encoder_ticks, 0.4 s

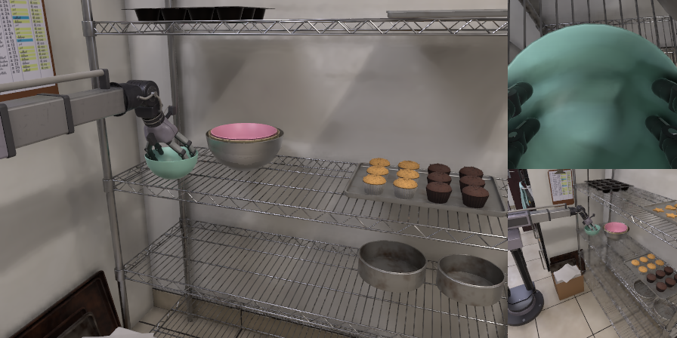R joints -87 126 154 0 -60 90, 90 881 56, 2 50 -87, 100 -5 0, 101, tips 18 -58 147, 18 58 147, -18 57 147, -18 -58 147. Torso joints 749. Camera 783 -200 448, -35 88 -32, 93 37 -1
1053,126,154,2046,1363,3075,101,18,-58,147,18,58,147,-18,57,147,-18,-58,147,749

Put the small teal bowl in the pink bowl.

1053,125,154,2047,1366,3075,116,18,-66,145,18,65,146,-18,69,144,-18,-68,144,776
